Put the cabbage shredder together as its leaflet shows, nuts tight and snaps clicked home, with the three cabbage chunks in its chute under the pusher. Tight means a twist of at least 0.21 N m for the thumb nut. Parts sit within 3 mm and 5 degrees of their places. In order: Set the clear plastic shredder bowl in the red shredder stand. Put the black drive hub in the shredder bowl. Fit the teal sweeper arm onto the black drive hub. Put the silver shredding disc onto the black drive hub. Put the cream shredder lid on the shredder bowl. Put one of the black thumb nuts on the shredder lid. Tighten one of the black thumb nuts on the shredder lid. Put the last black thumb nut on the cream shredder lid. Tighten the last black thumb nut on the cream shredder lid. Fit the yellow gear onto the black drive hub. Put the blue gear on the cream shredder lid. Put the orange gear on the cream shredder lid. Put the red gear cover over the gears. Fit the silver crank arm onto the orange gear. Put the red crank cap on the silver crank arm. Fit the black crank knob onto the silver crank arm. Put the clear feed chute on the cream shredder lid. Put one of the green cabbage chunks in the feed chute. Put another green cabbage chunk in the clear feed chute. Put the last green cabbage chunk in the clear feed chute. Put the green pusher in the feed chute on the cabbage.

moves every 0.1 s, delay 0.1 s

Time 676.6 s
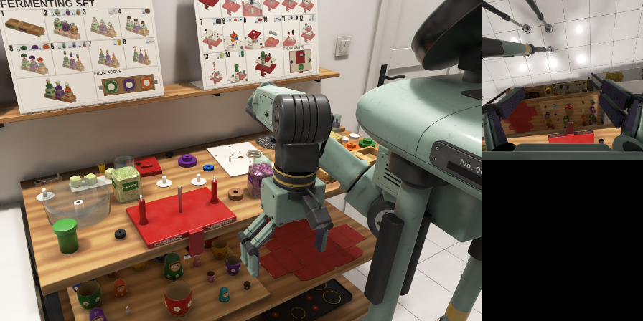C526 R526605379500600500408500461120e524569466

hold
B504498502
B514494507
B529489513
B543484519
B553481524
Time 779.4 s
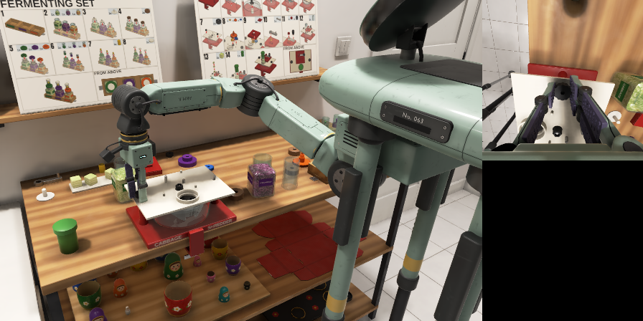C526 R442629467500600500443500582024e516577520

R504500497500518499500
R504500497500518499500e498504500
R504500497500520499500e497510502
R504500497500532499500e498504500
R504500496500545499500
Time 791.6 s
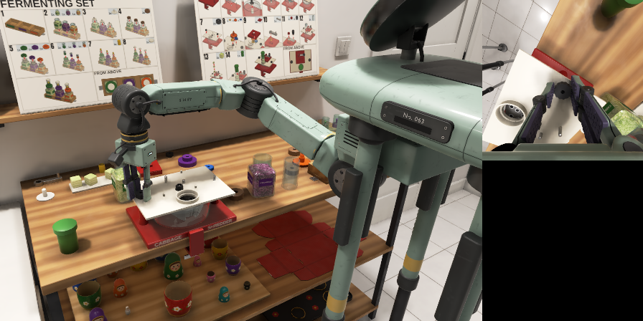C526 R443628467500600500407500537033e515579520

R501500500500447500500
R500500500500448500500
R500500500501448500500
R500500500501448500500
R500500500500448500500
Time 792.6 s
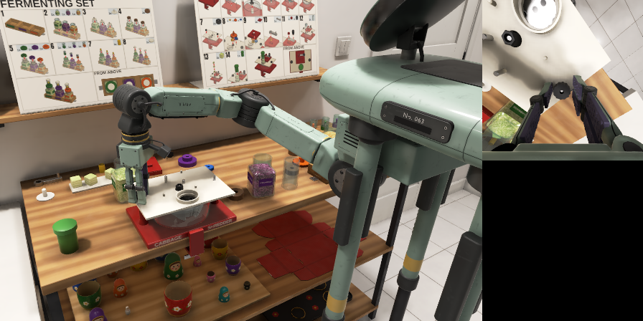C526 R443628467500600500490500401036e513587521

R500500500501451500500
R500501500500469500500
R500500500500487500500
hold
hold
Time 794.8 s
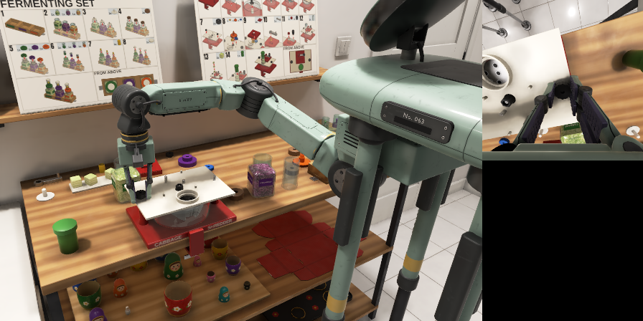C526 R443629467500600500400500492025e516578520

R501501500500557500500e502496500
R501501500500558500500
R502501500500559500500e500502502
R502501500500557500500e500504502
R502501500500557500500
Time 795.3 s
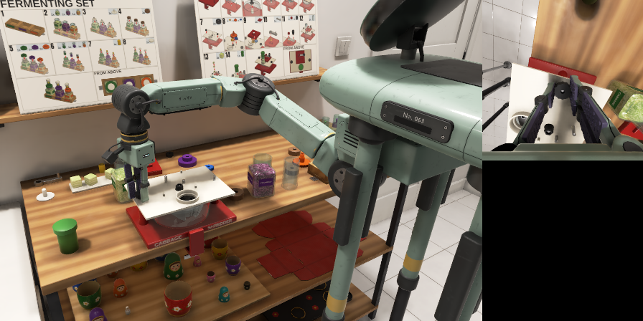C526 R442629468500600500433500574025e516576519

R503501499500558500500e499503501
R503501499500558500500
R503501499500558500500e501497500
R503501499500555499500e499503500
R503501499500543499500
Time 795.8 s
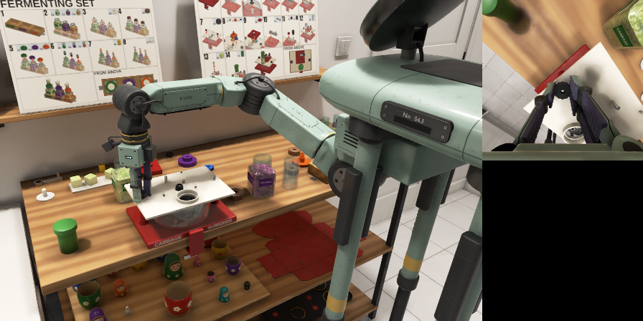C526 R442629468499600501529500596025e517576520

R503500498500528499500e499503501
R503500498499520499500
R503500498499519500500
R503500498500519500500
R502500498499521500500
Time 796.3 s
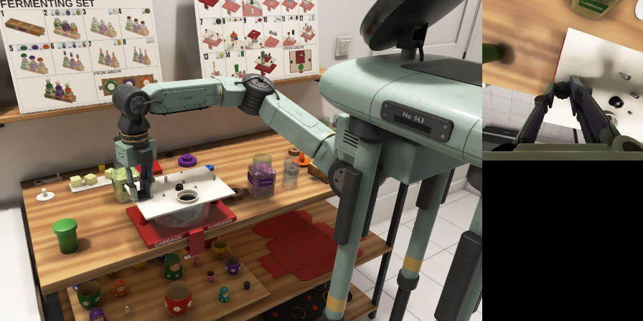C526 R442629468499600501570500571025e516576520

R502500498499533500500e499506502
R502500498499548500500
R502500498499555500500e501499500
R502501497499557500500e499503501
R502501497499557500500
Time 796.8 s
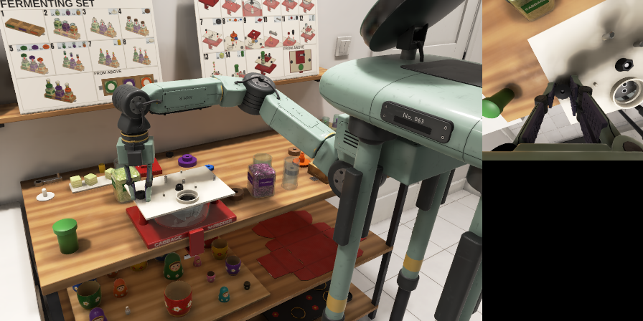C526 R443629468500600501600500504025e516576519

R501501497499554500500
R501501497500535500500
R501500498500514500500
hold
hold
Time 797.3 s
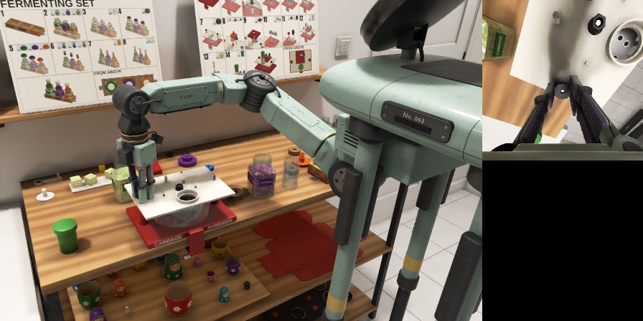C526 R443629468500600501584500445025e517574519

R500500500500500500500
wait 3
R500500498500476500511
R501500498500454500500
R501500497499442500500
R500500499500442500500
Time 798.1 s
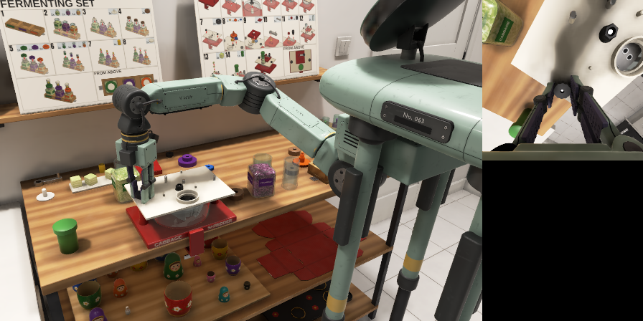C526 R443629468500600500596500473030e517576519

R500501500500442500500
R500501500500443500500
R500500500500443500500
R500500500500442500500
R500500500500442500500
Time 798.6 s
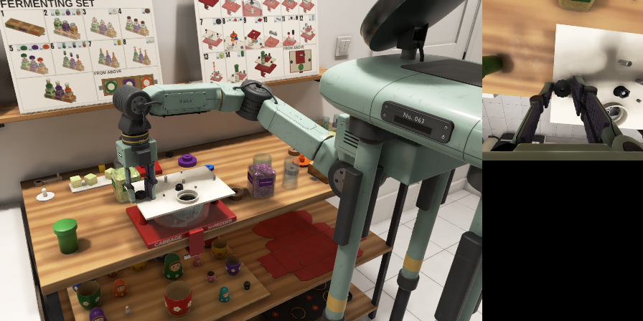C526 R443629467500600500566500575036e515583521

R500500500500442500500e496513501
R500500500500443500500
R500501500500442500500
R500500500501442500500e500500500
R500500500501442500500e501495499
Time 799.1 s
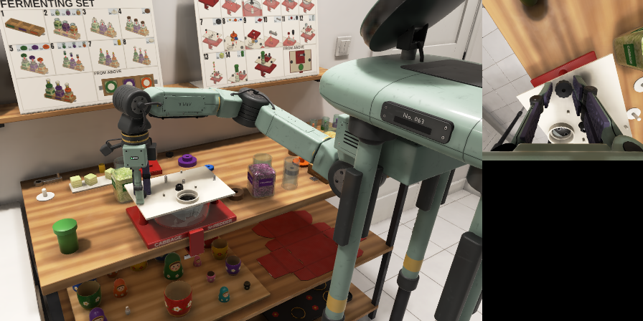C526 R443629467500600500479500598036e513587521

R500500500500443500500
R500501501500444500500
R500500501500443500500
R500500500500443500500e501496500
R500500499500442499500
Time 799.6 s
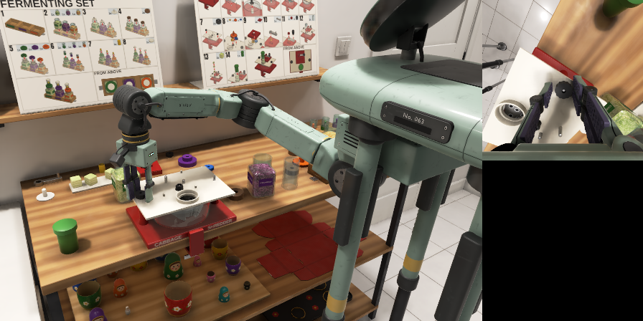C526 R443629467500600500403500524036e513588522

R500500500500442500500
R500501500500443500500e499503500
R500500501500443500500e502493500
R500500500500442500500
R499500500500442500500
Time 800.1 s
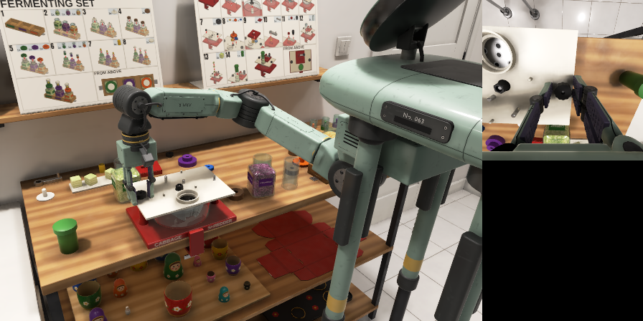C526 R443629467500600500430500428036e513586522

R500501500500443500500
R500500500500443500500e501495499
R500500500500442500500
R500500500501447500500
R500501500500466500500
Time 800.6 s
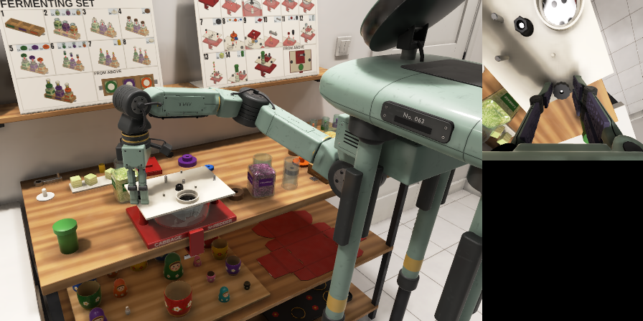C526 R443629467500600500515500401036e513587521

R500500500500486500500
hold
hold
R500500500500523500464
R500500500500546500500
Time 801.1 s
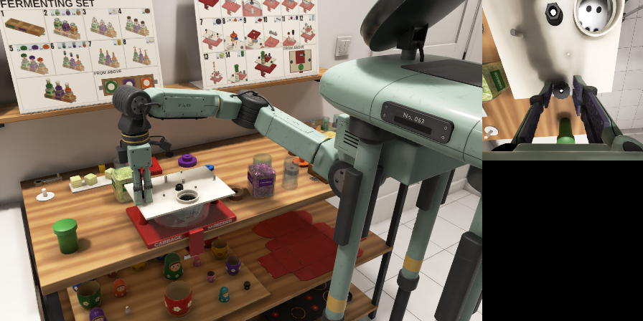C526 R443629467500600500544500410036e513588521

R500500500500556500500
R500500500500557500500e504487499
R500500499500557500500
R500500499500558500500
R500500499500558500500
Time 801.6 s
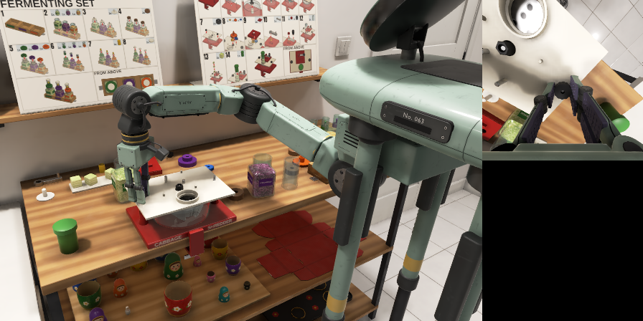C526 R443629468500600500455500411026e514583521

R500500499500555500500
R500500500500543500500
R501500500500529500500
R501500500500520500500
R501500500500519500500
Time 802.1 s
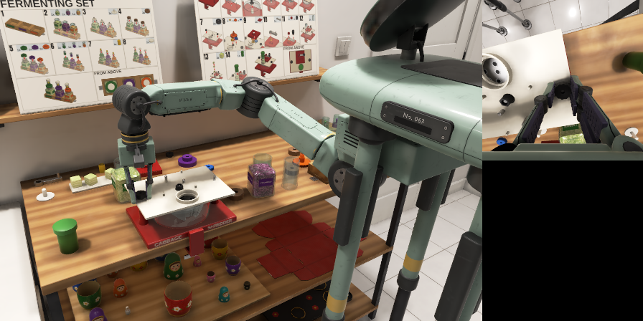C526 R443629467500600500404500473025e516579520

R501500500500519500500
R501500500500521500500
R501500500500534500500e500499500
R501500500500546500500e499503501
R501500499500541500500
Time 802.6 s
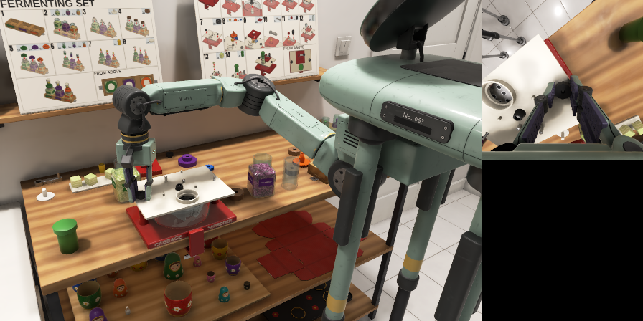C526 R443629468500600500401500513025e516577520

R501500499500528500500
R500500500500493500500
hold
R500500500500490500500
hold
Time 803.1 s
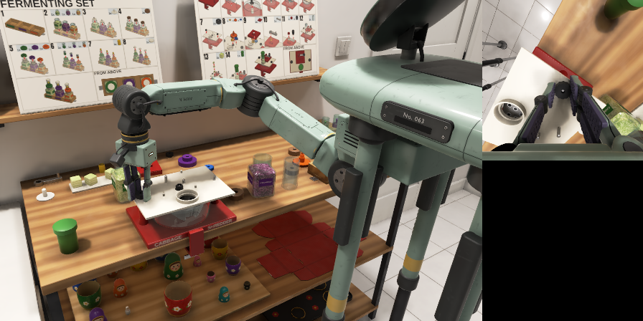C526 R443629468500600500408500538025e516578520

hold
R500499500500515500500
R500498500500527500500
R500498500500523500500
hold
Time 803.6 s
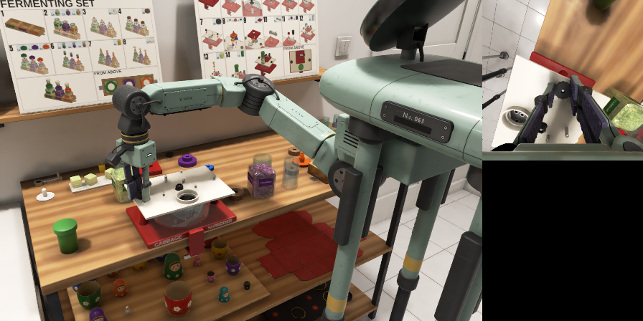C526 R443629468500600500419500558025e516577520

hold
hold
R501498500500520500500e499504501
R501498500500538500500
R501498500500531500500e499501500
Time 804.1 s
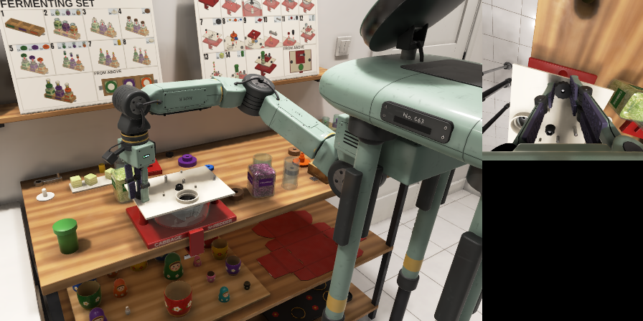C526 R443629468500600500439500579025e516577520

hold
hold
R501498500500500500500
hold
R501498500500503500500
R501498500500520500500
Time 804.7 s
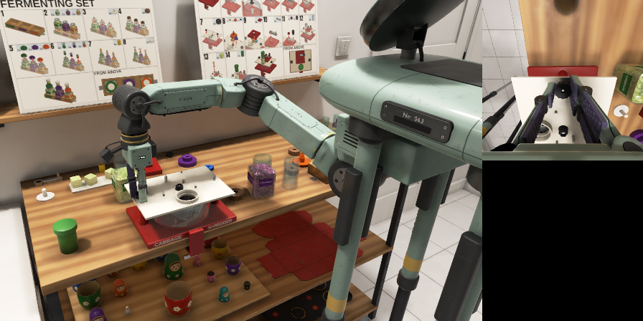C526 R443629468500600500449500586025e516577520

R501498500500536500500e500502501
R501498500500528500500
R501498500500512500500
hold
hold
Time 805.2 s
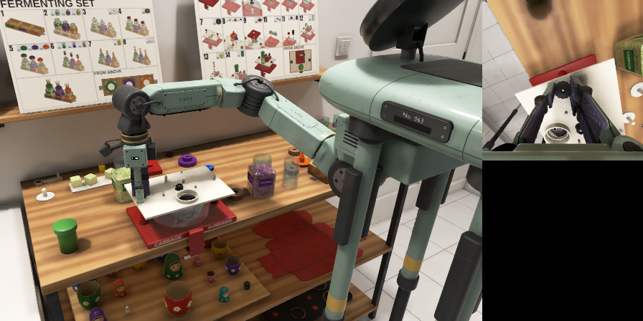C526 R443629468500600500483500599025e516577520

R501498500500519500500
R501498500500536500500
R501498500500529500500
hold
hold
